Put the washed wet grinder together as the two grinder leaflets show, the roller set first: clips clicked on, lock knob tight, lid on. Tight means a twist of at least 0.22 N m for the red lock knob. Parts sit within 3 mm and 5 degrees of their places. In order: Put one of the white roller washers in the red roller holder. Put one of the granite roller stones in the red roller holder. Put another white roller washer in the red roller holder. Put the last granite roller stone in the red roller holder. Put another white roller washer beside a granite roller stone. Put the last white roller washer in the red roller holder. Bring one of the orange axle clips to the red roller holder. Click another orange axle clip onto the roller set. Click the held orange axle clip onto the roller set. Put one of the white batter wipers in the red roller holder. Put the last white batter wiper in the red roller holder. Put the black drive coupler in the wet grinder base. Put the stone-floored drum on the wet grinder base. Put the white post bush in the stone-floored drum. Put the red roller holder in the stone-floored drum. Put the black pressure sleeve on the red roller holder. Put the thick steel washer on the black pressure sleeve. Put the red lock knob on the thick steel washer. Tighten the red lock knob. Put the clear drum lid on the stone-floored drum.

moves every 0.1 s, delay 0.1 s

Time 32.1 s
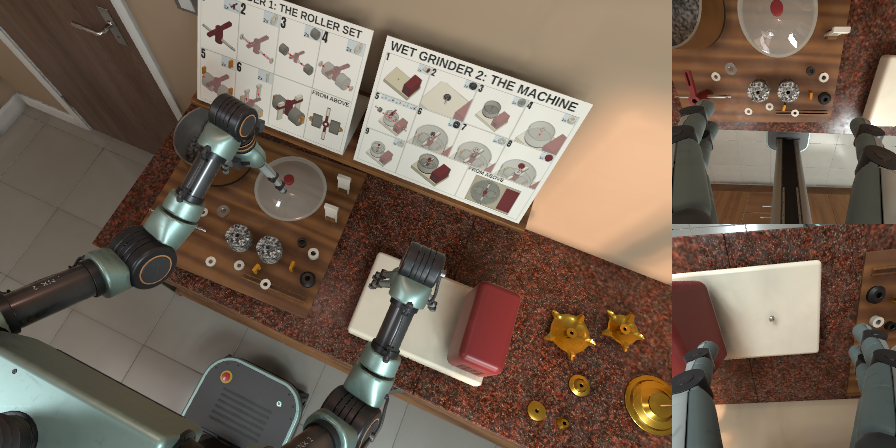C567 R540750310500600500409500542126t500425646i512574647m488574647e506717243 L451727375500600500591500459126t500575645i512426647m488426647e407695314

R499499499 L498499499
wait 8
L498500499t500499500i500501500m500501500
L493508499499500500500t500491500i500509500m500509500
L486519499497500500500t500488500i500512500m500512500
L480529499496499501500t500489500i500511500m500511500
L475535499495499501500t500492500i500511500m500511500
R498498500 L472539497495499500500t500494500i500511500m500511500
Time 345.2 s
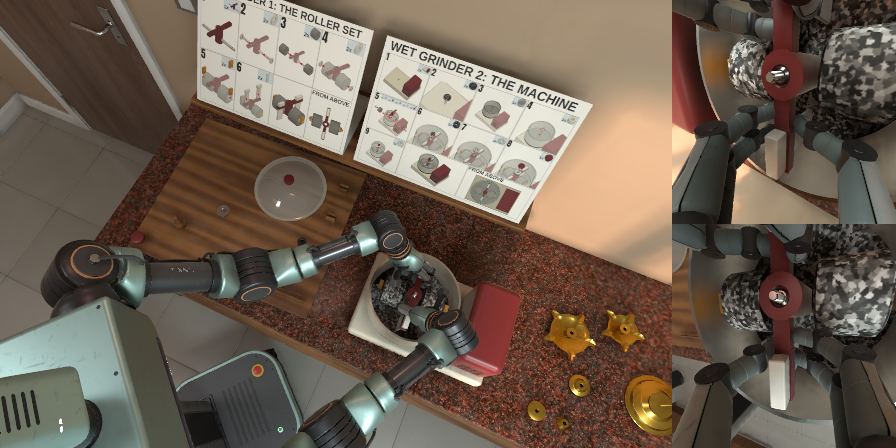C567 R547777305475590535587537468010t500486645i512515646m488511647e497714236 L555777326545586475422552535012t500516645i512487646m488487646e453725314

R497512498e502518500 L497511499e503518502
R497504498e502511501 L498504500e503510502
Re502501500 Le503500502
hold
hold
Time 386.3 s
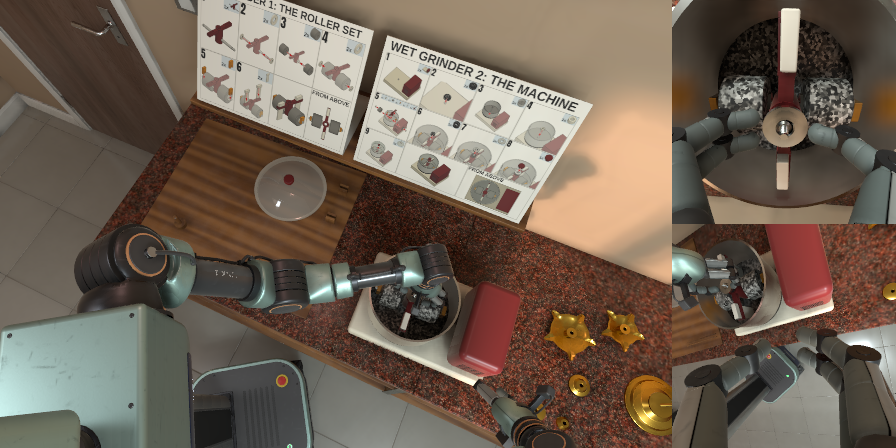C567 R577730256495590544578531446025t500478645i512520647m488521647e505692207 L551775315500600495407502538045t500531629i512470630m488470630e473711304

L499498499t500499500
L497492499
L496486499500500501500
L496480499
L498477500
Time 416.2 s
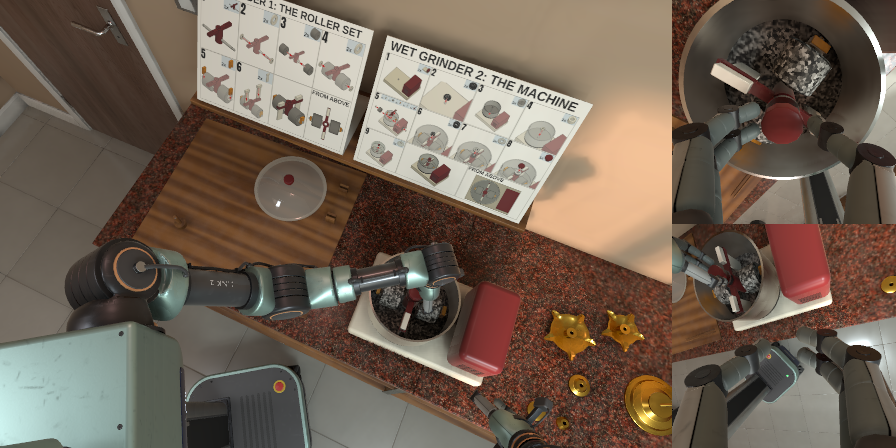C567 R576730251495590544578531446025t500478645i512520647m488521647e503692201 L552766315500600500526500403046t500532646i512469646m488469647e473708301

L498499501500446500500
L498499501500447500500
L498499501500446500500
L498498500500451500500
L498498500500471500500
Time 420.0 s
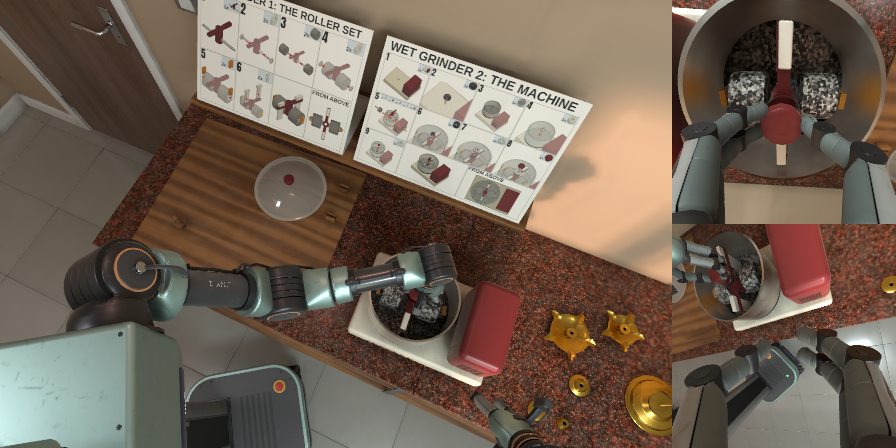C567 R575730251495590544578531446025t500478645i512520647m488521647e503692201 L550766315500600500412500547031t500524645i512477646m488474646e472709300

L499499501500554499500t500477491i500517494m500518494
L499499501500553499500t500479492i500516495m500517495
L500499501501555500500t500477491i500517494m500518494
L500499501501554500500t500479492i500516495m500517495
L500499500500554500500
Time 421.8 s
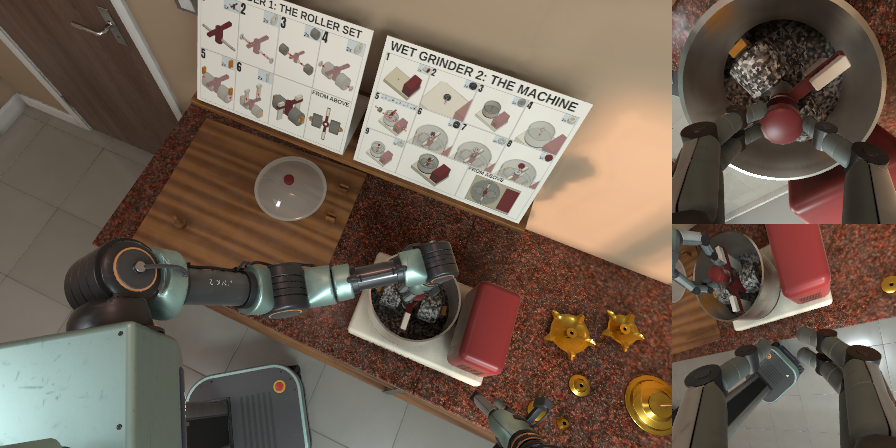C567 R575730251495590544578531446025t500478645i512520647m488521647e503692201 L551766316500600500589500545035t500526645i512476646m488472647e473709301

Lt500505500i500494500m500496500
Lm500498500
Lt500503500
Lm500501500
hold
L498499499500486500500
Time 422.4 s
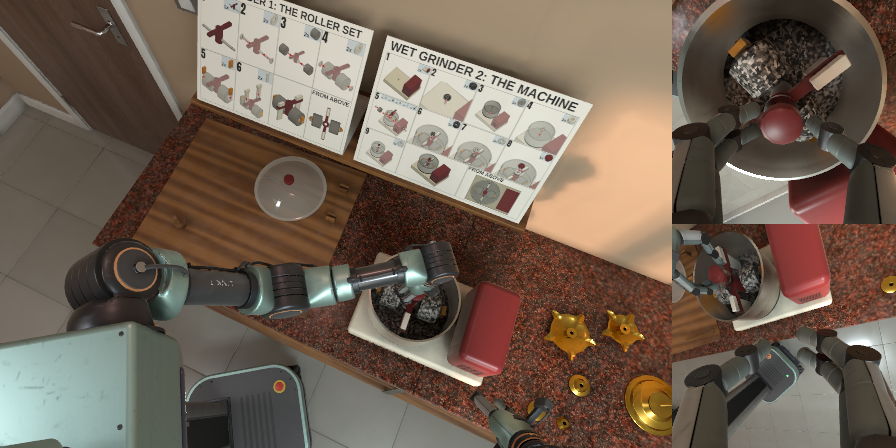C567 R575730251495590544578531446025t500478645i512520647m488521647e503692201 L551766316500600500589500545045t500532645i512469646m488469647e473709301

L497499499500464500500
L497498499500451499500
L497498499500446499500
L498499499500447500500
L498499498500446500500
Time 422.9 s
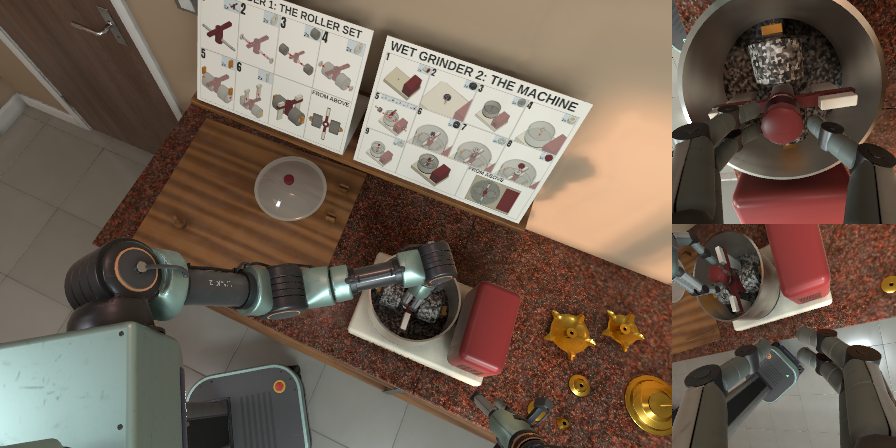C567 R576730251495590544578531446025t500478645i512520647m488521647e503692201 L551766316501600500544500590045t500532645i512469646m488469647e472710301

L498499498500446500500
L498499498499446500500
L499499498499445500500
L499499498500447500500
L499499498500446500500
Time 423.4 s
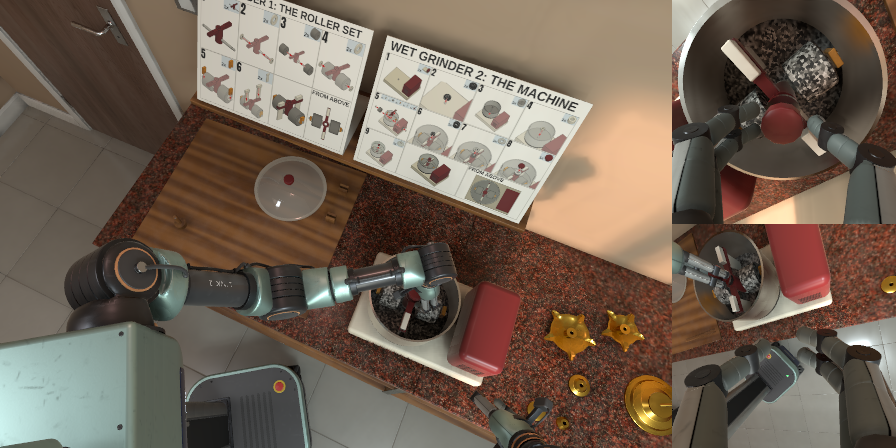C567 R576730251495590544578531446025t500478645i512520647m488521647e503692201 L550766315500600500446500584045t500532645i512469646m488469647e472710301

L499499498500446500500
L500499498500447500500
L500498498500446499500
L500498499500446499500
L500499499500447500500
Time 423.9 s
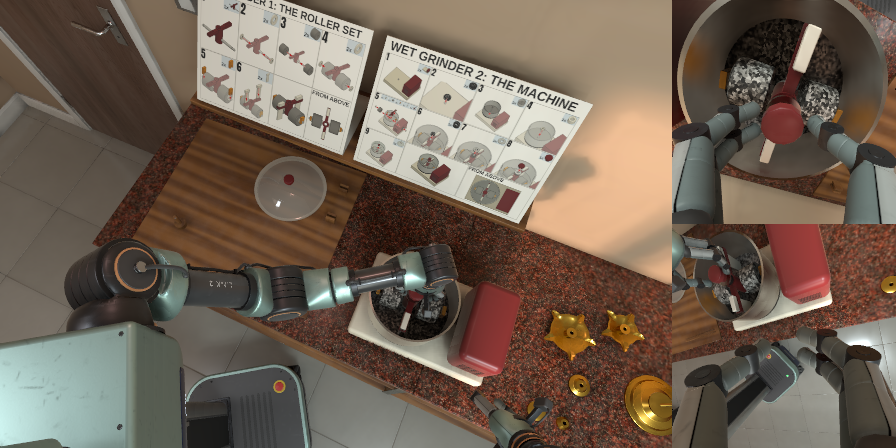C567 R575730251495590544578531446025t500478645i512520647m488521647e503692201 L551766315500600500400500509045t500532645i512469646m488469647e472709300

L500499499500446500500
L500498499500447500500
L500498500500446500500
L500499500500447499500
L500499501500446499500
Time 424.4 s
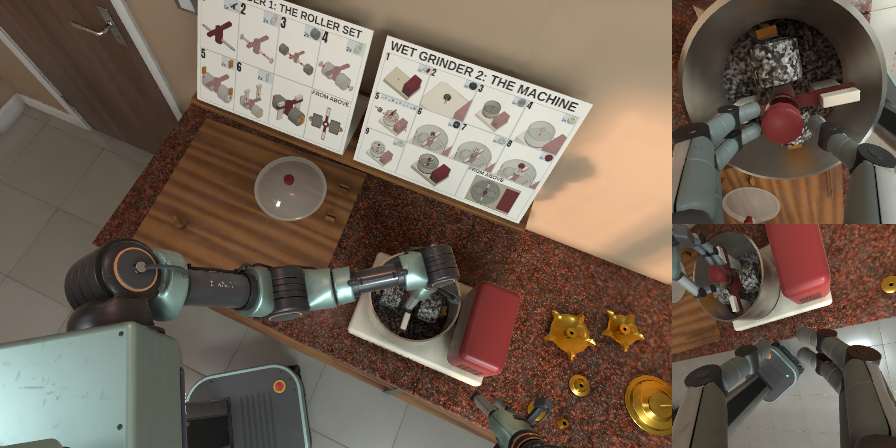C567 R576730251495590544578531446025t500478645i512520647m488521647e503692201 L552766315500600500448500414045t500532645i512469646m488469647e473709300

L500499501499447500500
L500498501499446500500
L499499501500446500500
L498499501501447500500
L498499501500447500500
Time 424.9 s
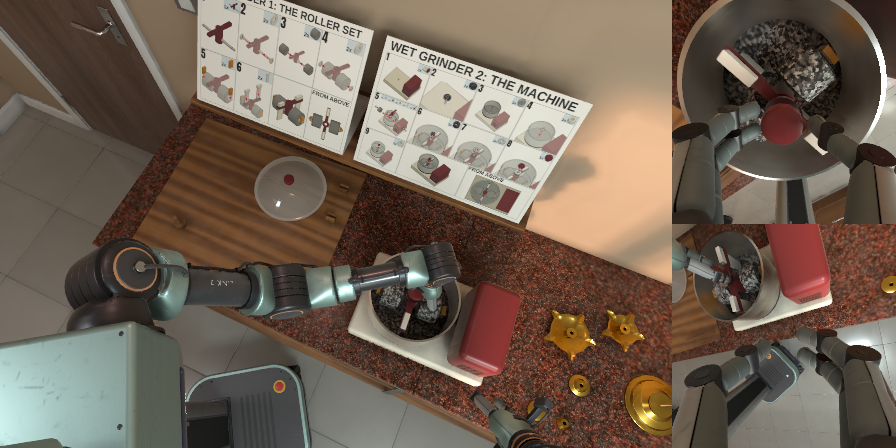C567 R576730251495590544578531446025t500478645i512520647m488521647e503692201 L552766315500600500546500411045t500532645i512469646m488469647e473708301

L498498500500447500500
L498498501500446500500
L498499500500460499500
L498499500500483500500
hold
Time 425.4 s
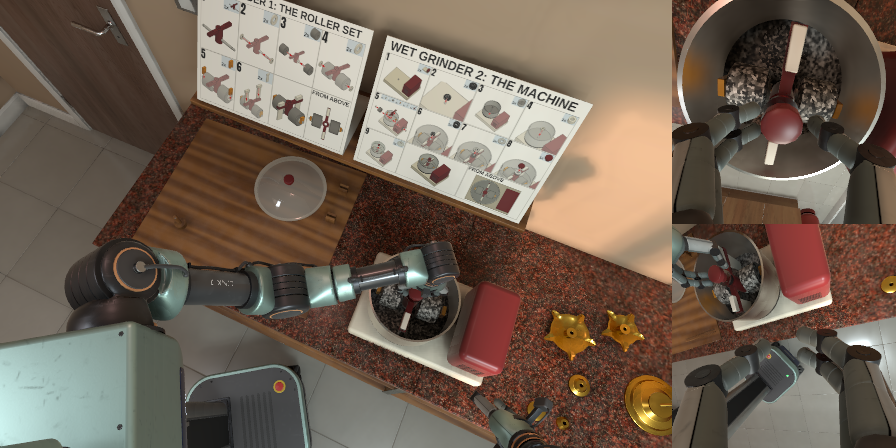C567 R576730251495590544578531446025t500478645i512520647m488521647e503692201 L552766316500600500599500484045t500532645i512469646m488469647e473709301

hold
Lm500501500
Lt500495500i500505500m500505500
hold
Lt500495500i500505500m500505500
Lt500495500i500505500m500500499
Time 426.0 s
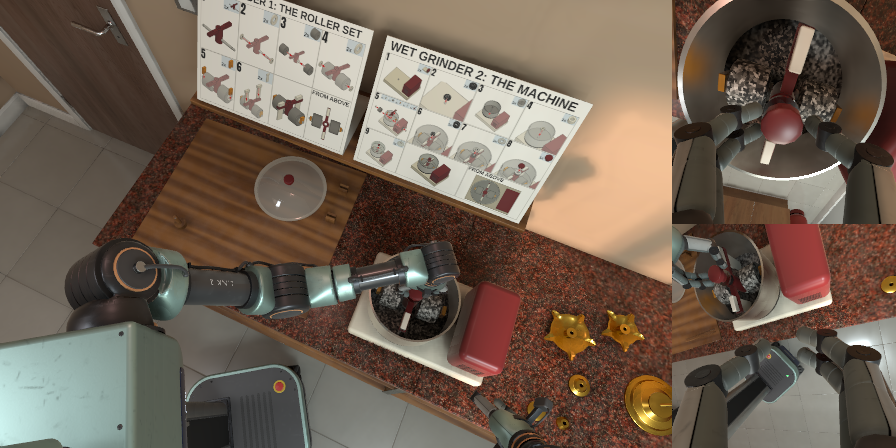C567 R576730251495590544578531446025t500478645i512520647m488521647e503692201 L552766316500600500599500487039t500528645i512473646m488472647e473708301

Lt500495500i500505500m500499500
Lt500501500i500505500
Lt500493498i500505499m500507499
Lt500481493i500514495m500516496
Lt500477491i500517494m500518495
hold
L499499499500514500500t500477491i500517494m500518494
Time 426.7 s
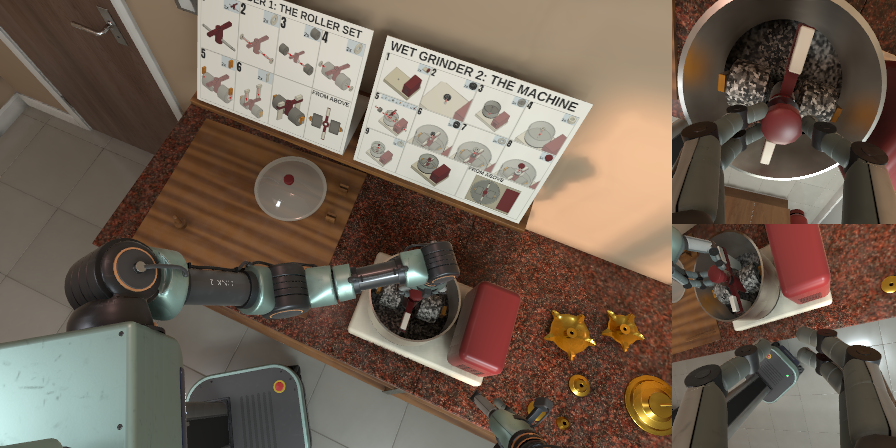C567 R576730251495590544578531446025t500478645i512520647m488521647e503692201 L552766316500600500599500487032t500524645i512477646m488474646e473708301

L499499498500536500500
L499499498500549499500t500476491i500518494m500519494
L499499498500553499500t500476490
L499499498500553500500i500519494
L498499498501553500500
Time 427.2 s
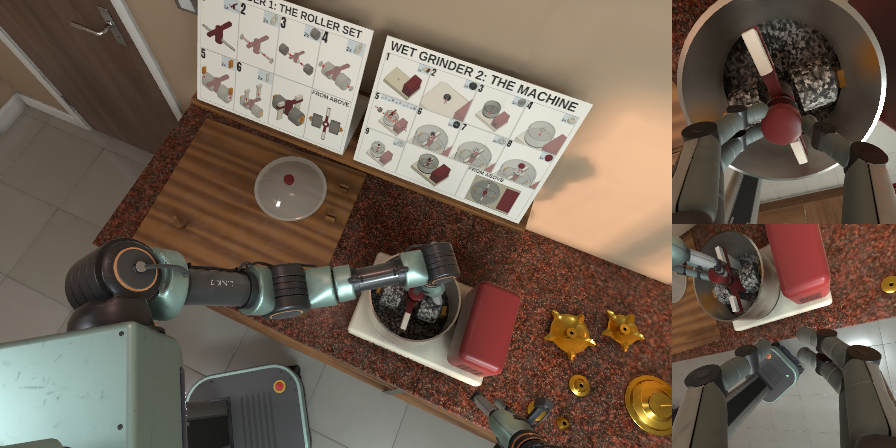C567 R576730251495590544578531446025t500478645i512520647m488521647e503692201 L552766316500600500564500423031t500524645i512477646m488474646e473708301

L498499498500555500500
L498499498500554500500
L497499498500553500500t500473489i500520493m500521494
L497499499500553500500t500473488i500521492m500522493
L497499499500554500500t500472488
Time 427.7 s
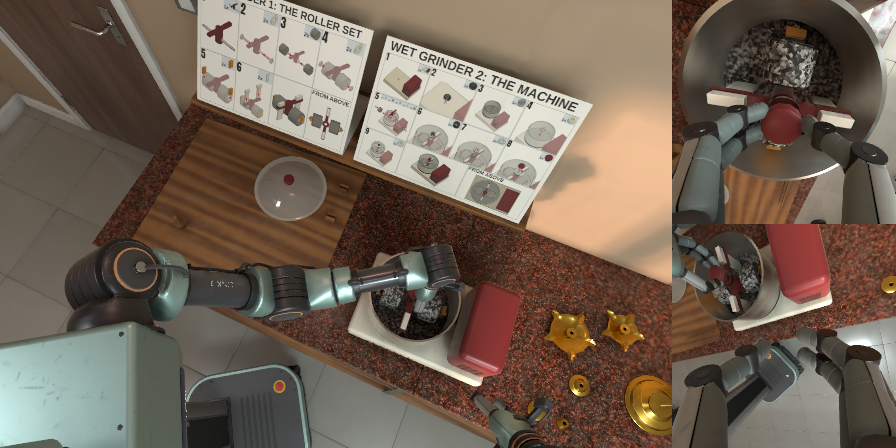C567 R576730251495590544578531446025t500478645i512520647m488521647e503692201 L552766315500600500468500405031t500524645i512477646m488474646e473709300

L497499499500555500500t500469486i500524491m500524492
L497499500500553500500
L497499500500554500500t500470486
L497499500500554500500
L498499501500555500500
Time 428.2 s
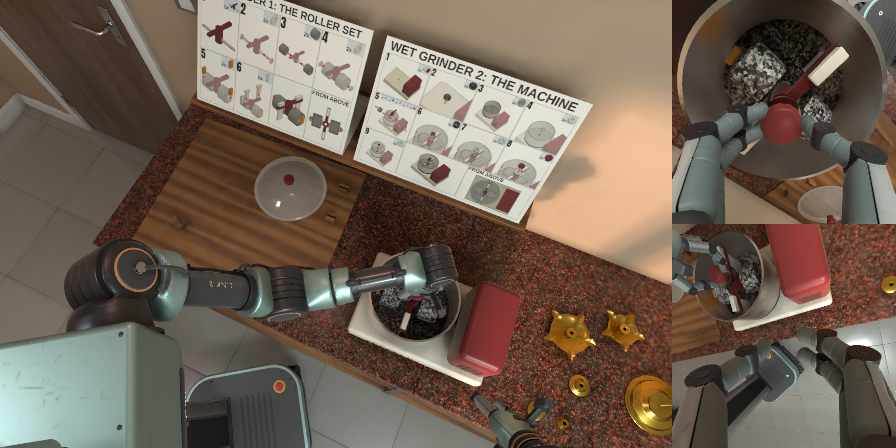C567 R575730251495590544578531446025t500478645i512520647m488521647e503692201 L551766314500600500403500477031t500524645i512477646m488474646e472709300

L498499501500555500500
L498499501500555500500
L498499501500553500500
L499499501500553500500
L499499501501553500500
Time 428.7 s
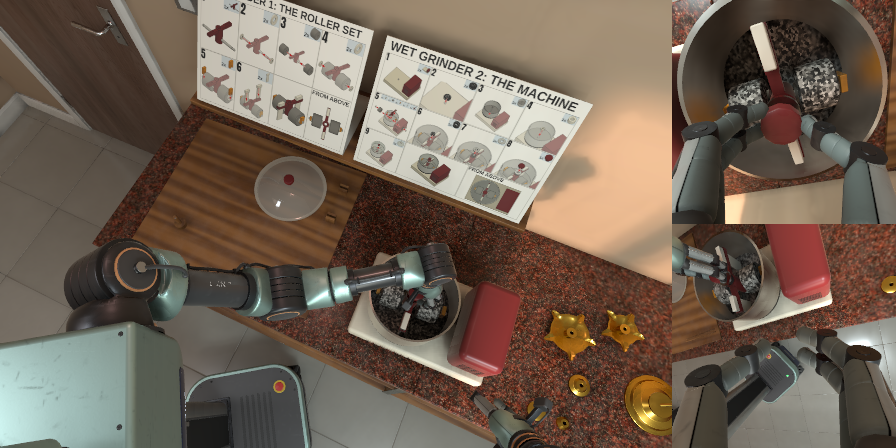C567 R575730251495590544578531446025t500478645i512520647m488521647e503692201 L550766315500600500430500571031t500524645i512477646m488474646e472710300

L499499501501554500500
L500499501500554500500
L500499501500553500500
L500499500500554500500
L500499500501554500500
